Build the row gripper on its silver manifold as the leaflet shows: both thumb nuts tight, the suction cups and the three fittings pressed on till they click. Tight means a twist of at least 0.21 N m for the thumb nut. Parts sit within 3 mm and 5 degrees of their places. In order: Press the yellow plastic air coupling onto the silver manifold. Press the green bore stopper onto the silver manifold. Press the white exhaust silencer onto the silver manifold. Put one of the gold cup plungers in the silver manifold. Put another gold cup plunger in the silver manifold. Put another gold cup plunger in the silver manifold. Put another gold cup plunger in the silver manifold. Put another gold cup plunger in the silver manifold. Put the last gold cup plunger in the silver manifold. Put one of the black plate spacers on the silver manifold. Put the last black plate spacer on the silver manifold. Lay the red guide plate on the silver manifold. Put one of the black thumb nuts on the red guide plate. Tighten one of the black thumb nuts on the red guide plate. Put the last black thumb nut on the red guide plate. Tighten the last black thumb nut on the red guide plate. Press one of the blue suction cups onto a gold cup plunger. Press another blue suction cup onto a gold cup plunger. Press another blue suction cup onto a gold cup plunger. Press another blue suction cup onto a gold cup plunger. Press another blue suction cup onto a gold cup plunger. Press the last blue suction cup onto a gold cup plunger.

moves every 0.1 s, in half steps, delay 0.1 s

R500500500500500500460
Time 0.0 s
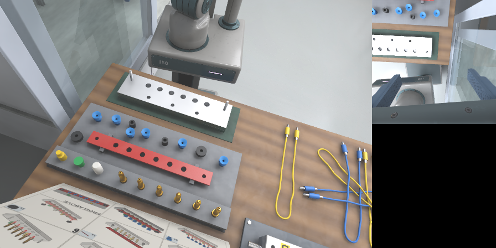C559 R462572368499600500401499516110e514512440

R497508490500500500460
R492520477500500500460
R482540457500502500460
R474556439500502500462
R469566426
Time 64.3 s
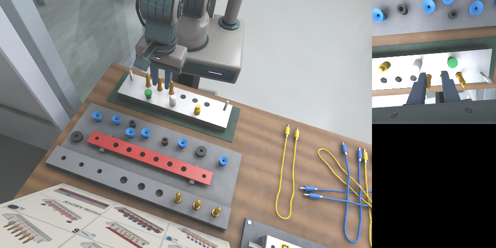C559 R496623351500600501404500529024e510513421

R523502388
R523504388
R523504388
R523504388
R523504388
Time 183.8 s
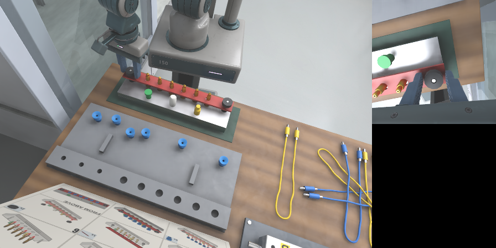C559 R471633372500600499405500533037e506513424

R500500500501386502500
R500500500500386500500
R500500500500386500500
R498500501500386500500
R500500500500386500500
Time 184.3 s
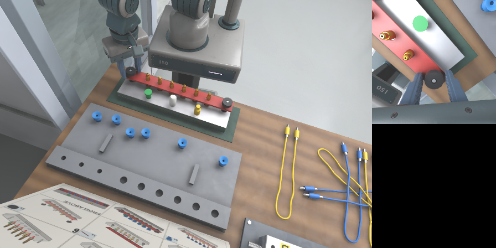C559 R471633372500600500424500434037e506513424

R500500500500386500500
R500500500500386500500
R500500500500386500500
R500500500500392500500
R500500500500426500500
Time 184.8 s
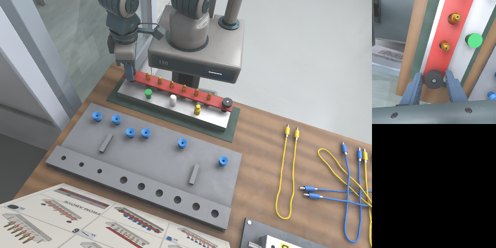C559 R471633372500600500519500402037e506513425

R500500500500464500500
R500500500500488500500
hold
hold
R500500500500500500478
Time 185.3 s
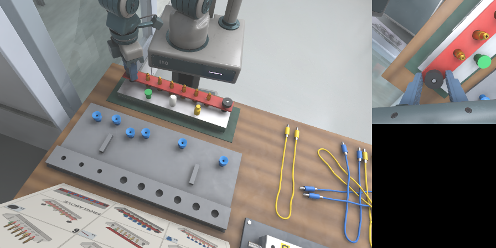C559 R471634372499600500552500415037e505513425

hold
hold
hold
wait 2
R500500500500546500500
R500500500500592500500
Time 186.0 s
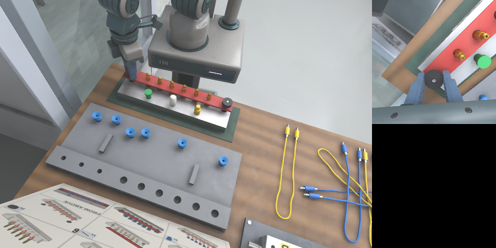C559 R471634372499600500550500413028e505513425

R500500500500612500500
R500500500500614500500
R500500500500614500500
R500500500500614500500
R500500500500614500500
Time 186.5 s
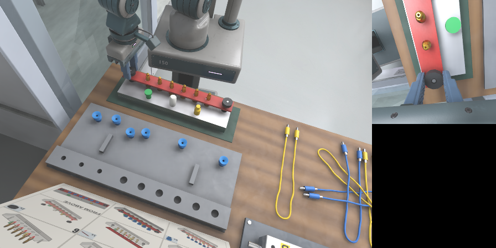C559 R471634372500600500452500412028e506513424

R500500500500612500500
R500500500500612500500
R500500500500614500500
R500500500500614500500
R500500500500612500500
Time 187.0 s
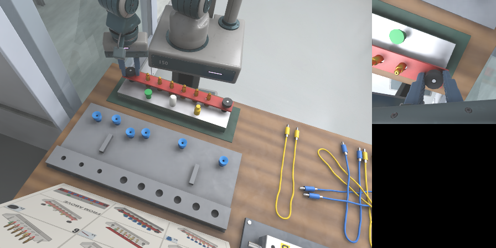C559 R471634372500600500400500497028e506513424

R500500500500612500500
R500500500500614500500
R500500500500614500500
R500500500500614500500
R500500500500614500500
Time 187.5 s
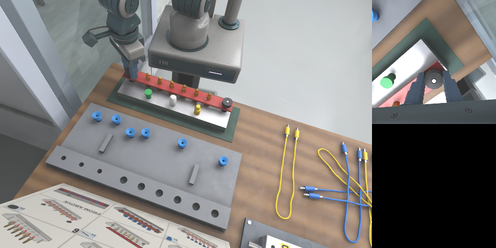C559 R471634372500600500446500584028e506513424

R500500500500614500500
R500500500500612500500
R500500500502610499500
R500500500502594499500
R500500500500576500500
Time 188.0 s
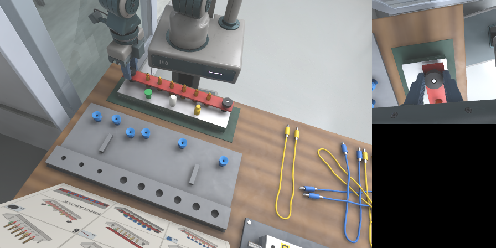C559 R471634372499600500543501590028e506513424

R498500501500558500500
R498500501500544500500
R500500500500532500500
R500500500500522500500
R500500500500514500500
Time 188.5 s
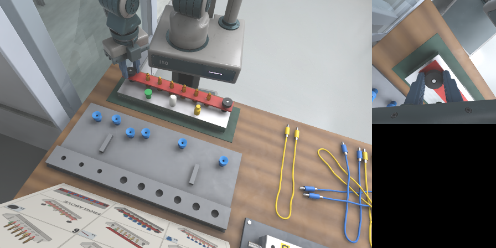C559 R471634372499600500577501564028e507513424

hold
hold
R500500500500502500514
hold
hold
